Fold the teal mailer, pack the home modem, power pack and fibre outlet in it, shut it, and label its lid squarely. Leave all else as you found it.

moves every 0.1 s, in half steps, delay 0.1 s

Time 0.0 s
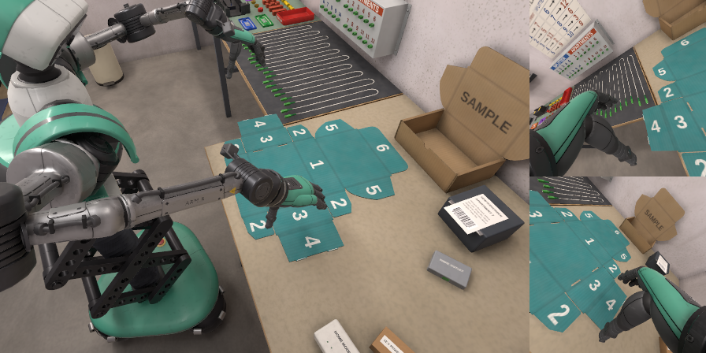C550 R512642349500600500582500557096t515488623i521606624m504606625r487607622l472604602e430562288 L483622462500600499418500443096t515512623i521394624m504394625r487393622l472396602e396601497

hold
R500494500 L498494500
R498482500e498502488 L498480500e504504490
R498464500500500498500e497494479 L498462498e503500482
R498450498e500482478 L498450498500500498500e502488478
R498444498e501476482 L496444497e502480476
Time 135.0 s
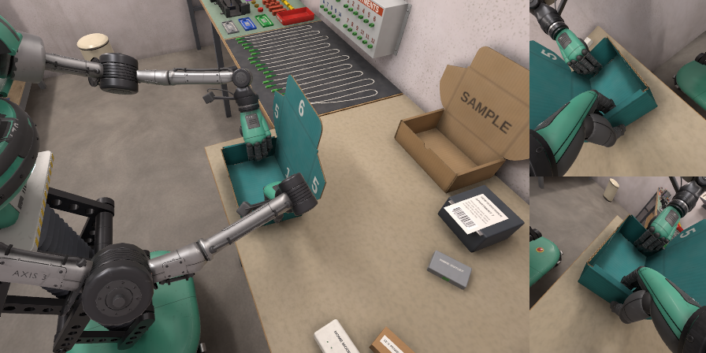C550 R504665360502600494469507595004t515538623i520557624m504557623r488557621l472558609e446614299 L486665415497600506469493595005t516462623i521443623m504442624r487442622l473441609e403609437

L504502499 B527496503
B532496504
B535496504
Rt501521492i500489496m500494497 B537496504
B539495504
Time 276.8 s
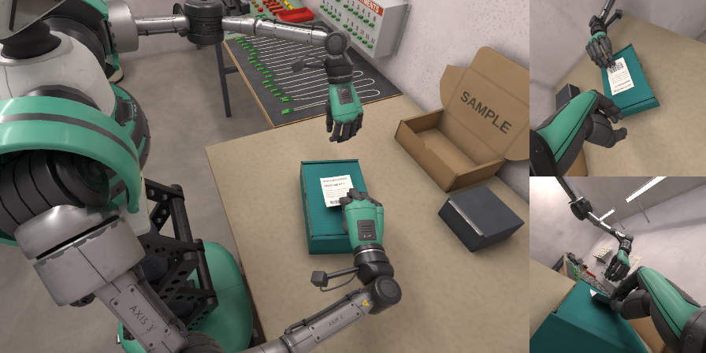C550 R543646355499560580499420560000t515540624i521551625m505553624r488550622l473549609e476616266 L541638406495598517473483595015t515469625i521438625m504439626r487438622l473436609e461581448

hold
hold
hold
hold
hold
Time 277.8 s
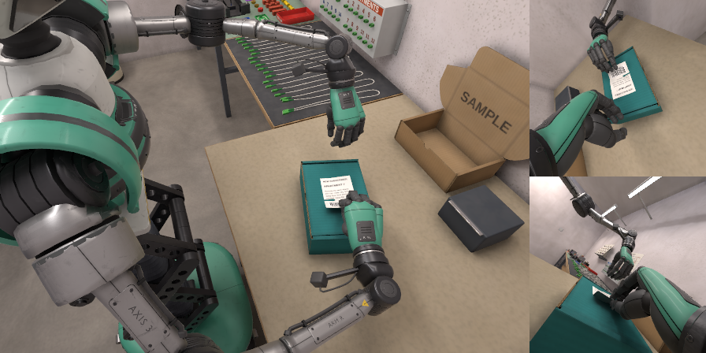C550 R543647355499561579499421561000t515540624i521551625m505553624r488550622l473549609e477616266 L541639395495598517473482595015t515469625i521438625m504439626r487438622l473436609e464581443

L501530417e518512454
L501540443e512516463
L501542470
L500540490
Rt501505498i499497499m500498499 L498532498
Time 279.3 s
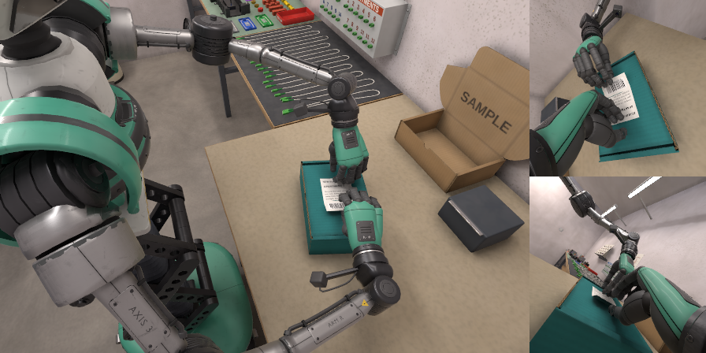C550 R543647355499561579499421561020t514529624i521564626m505564625r488562621l473565609e477616266 L542650381495599516473483595015t515469625i521439625m503438625r487438622l473436609e466586434

Rm499501500 Li501497500m501500500
Li501496500
Rt501496501
Li500497501
Rt501497501 Lm500500501
R499502496t501497501 Li500497502
Lm499500501
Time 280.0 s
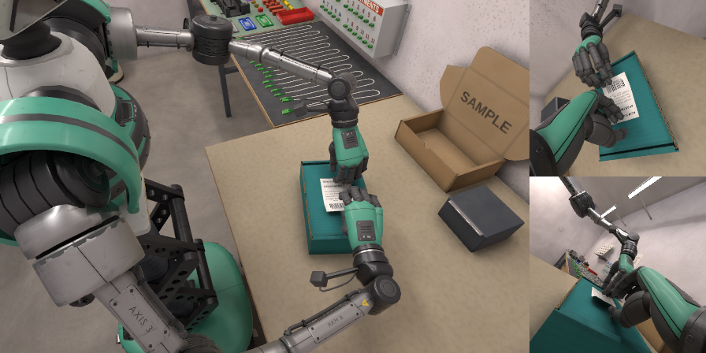C550 R543647355499561579499421561022t515528624i521565626m504565625r488565621l472567609e477616266 L542650382496599516473483595015t515469625i521439625m504438625r487438622l473436609e466586434

R499502492t501493501i500504500m500504500r500504500l500504500
R500500474t501492501 Li500496501
R501498454500502500500t501492501
R503496444498508500500t500492501 Li500495501
R503496446498514502500
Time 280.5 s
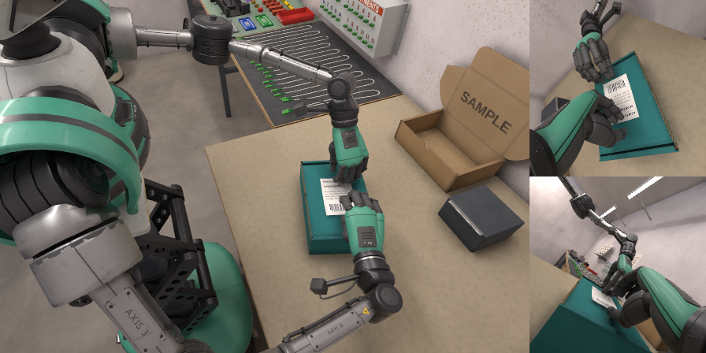C550 R543647349500561579499421561028t516525624i521568626m504568625r488569621l472570609e474614262 L542650382496599516473483595015t515469625i521439625m503439625r487438622l473436609e466586434

R502496460498524502500t499494501
R502498474498534502500 Lm501499500
R503500482495540503500t499495501e445490463
R505500485495540503500t498494501 Li500495501
R502500486495540503500
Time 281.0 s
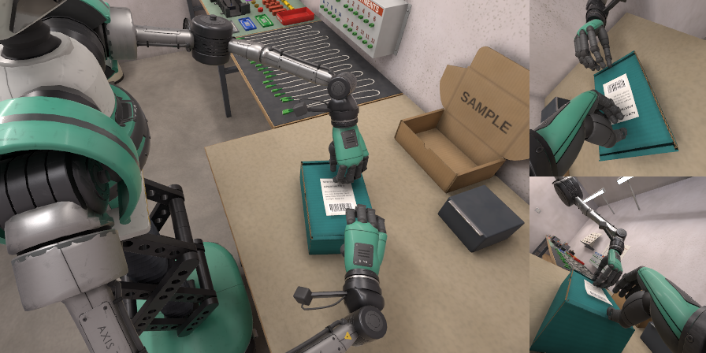C550 R544645341519563575517423561029t516524625i521568626m504569625r488569621l472571609e463610252 L542650382495599516473483595016t515469625i521438625m504438625r487438622l473436609e466586434

R504502490496540501500
R503500492496540501500t498495500
R503500494496540501500
R505500495495542503500 Lm499500500
R505498497495540503500t500504500
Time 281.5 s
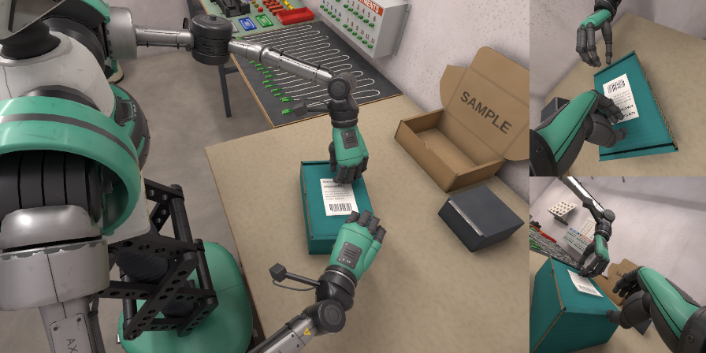C550 R546645338541567562538425555034t514520625i521568626m504569625r488569621l472571609e451612249 L542650382495599516473483595016t515469625i521438625m504438625r487438622l473436609e466586434

R505498497496538501500t501506500
R503502496496532501500
R503520496498522502500
R502536498498510500500
R501538506
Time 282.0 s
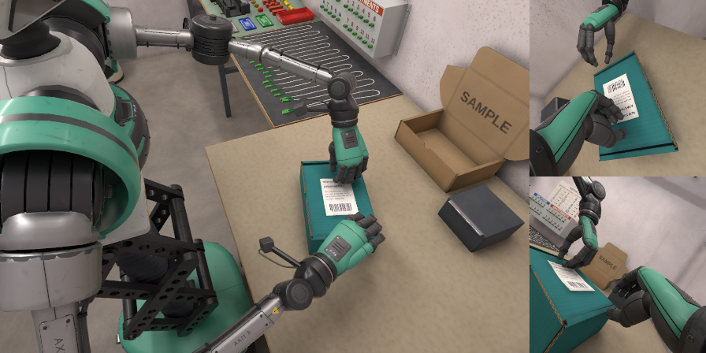C550 R547649337555569547553428544028t515525625i521569626m504569625r488569621l472571609e443618253 L542650382495599516473483595016t515469625i521438625m503438625r487438622l473436609e466586434

R500528512 L500506498i501495502
R500514510 L500506488
L501506472
Rt502500500 L500504460m501499500
L501504454i500492502
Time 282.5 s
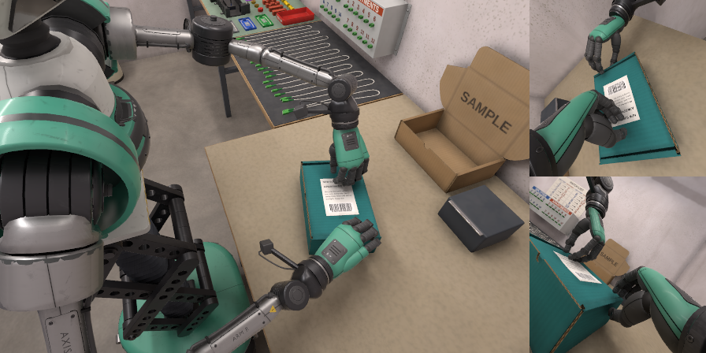C550 R547652338556569546553428545028t513526625i521569626m504569625r488569621l472571609e442621256 L542650377495598517473483595014t515469625i521441625m504439625r487438622l473436609e467586431

Rt503500500 L501506454
R502502502 L501506454i500491502
Rt504499500 L501506454
L502504452i501490502
L501504458i501489502
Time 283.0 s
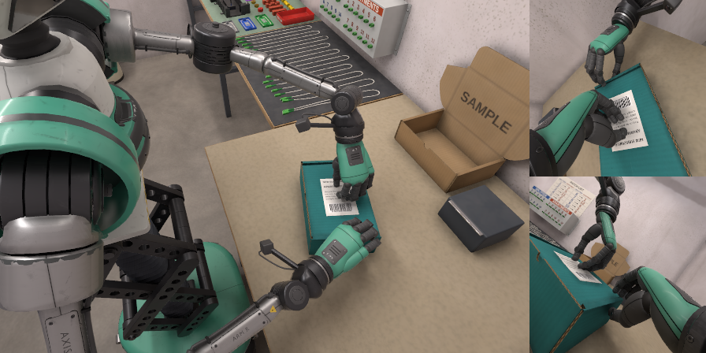C550 R547653338556569546553428545028t513526624i521569626m504569625r488569621l472571609e442621256 L542650367495598517473483595015t515469625i521441625m504438625r487438622l473436609e469586422

Rt504499500 L502506464
Rt504499500 L501506470
L500506476i501489502
Rt505499500 L499506484i501488502
hold
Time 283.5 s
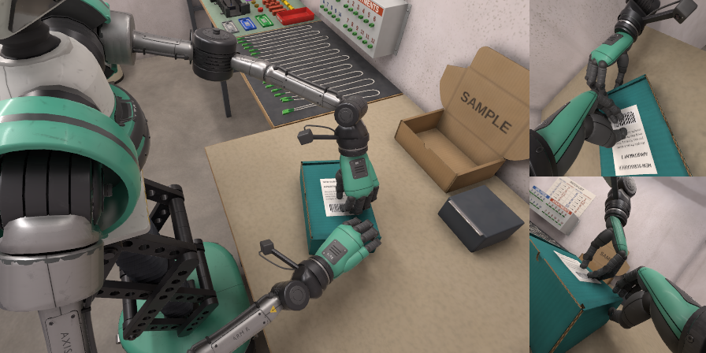C550 R547653338556569546553428545028t514525624i521569626m504569625r488569621l472571609e442621256 L543650359495598517473483595016t515469625i521439625m504438625r487438622l473436609e470586416

hold
Li500490502
Rt505499501 L500502502
R498496498 L499488506
R499492494 L500466514e505478521
R500482486 L500442536i500500501
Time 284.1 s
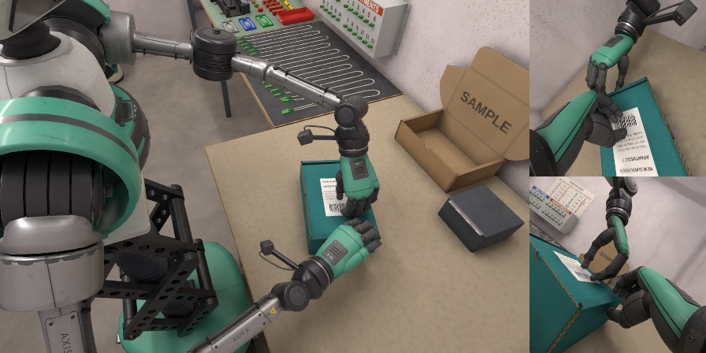C550 R547652337555569546553428545029t518524625i521569626m504569625r488569621l472571609e442620255 L542647359495598517473483595021t515469625i521429627m504438625r487438622l473436609e470585418

R499472482t501500501 L499426559i500507499
R496462485t497501500 L495432582i500509499
R495456495t496501500 L495444594
R490450498 L495456603i500503499e480478572
R482446499 L495460603
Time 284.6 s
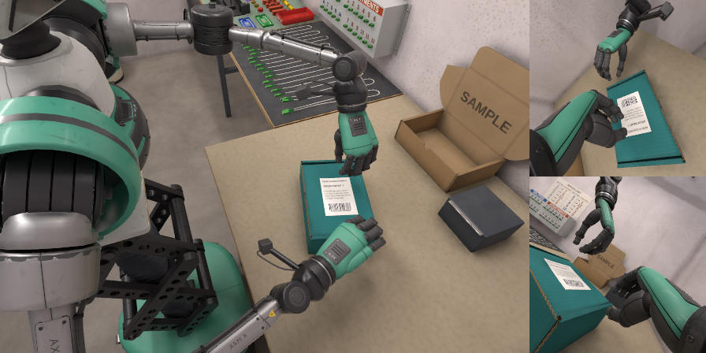C550 R546642334555569547553428545028t516525625i521569626m504569625r488569621l472571609e443613249 L542632380496599517473483595016t515469625i521438626m504438625r487438622l473436609e467578436

R474446500 L490460602
R469448503 L480460600
R469454503 L466462596
R473462504 L453466588e453486575
R479474503 L455476568
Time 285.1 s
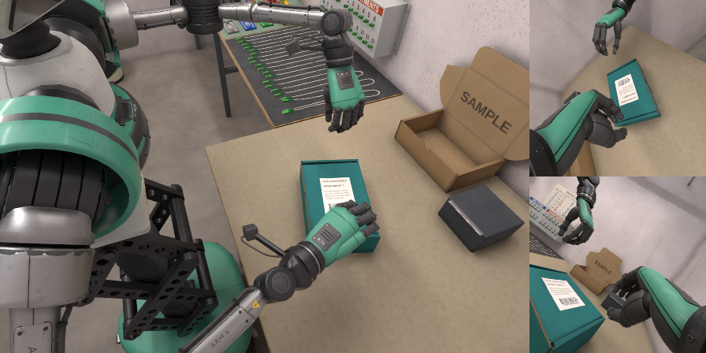C550 R538629335555569547553428545028t515525625i521569626m504569625r488569621l472571609e440605243 L534621407496598517473483595016t515469625i521438625m504438625r487438622l473436609e458575454

R485482504 L466484545
R494490501 L483492519
hold
hold
L500500500
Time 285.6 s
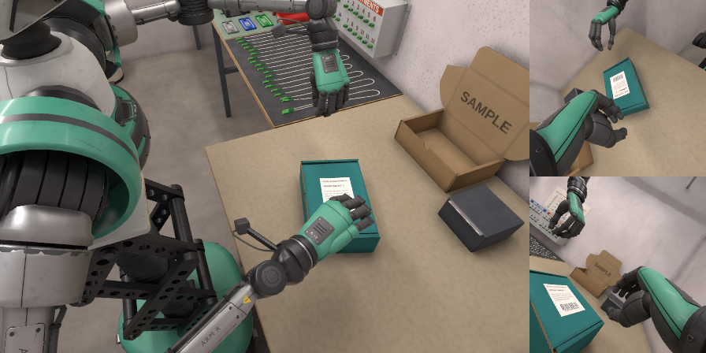C550 R537628335555569547553428545028t515525625i521569626m504569625r488569621l472571609e439603242 L531620410496598517473483595016t515469625i521438625m504438625r487438622l473436609e453574460

hold
hold
hold
hold
hold
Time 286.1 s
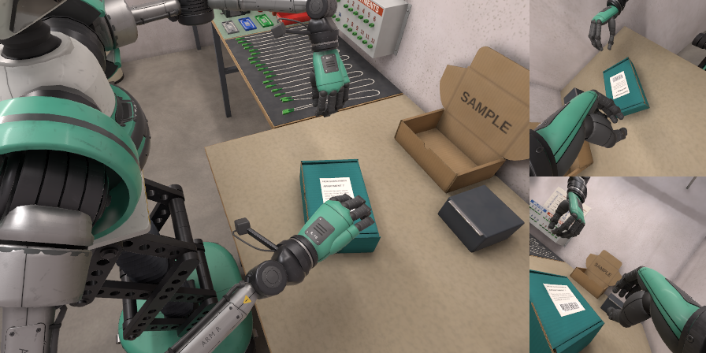C550 R537628335555569547553428545028t515525625i521569626m504569625r488569621l472571609e439603242 L531620411495598517473482595016t515469625i521438625m504438625r487438622l473436609e453574460

hold
hold
hold
hold
hold
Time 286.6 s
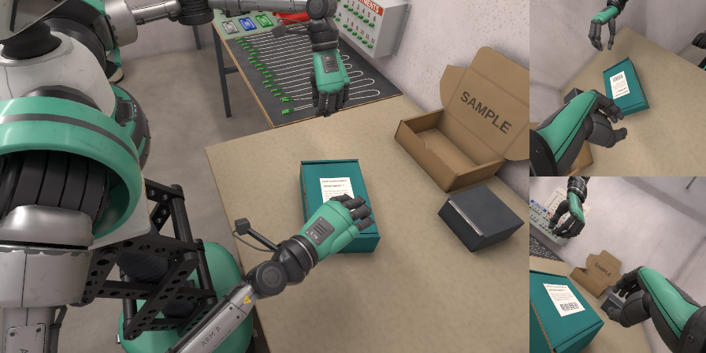C550 R537628335555569547553428545028t515525625i521569626m504569625r488569621l472571609e439603242 L531620411495598517473482595016t515469625i521438625m504438625r487438622l473436609e453574460

done
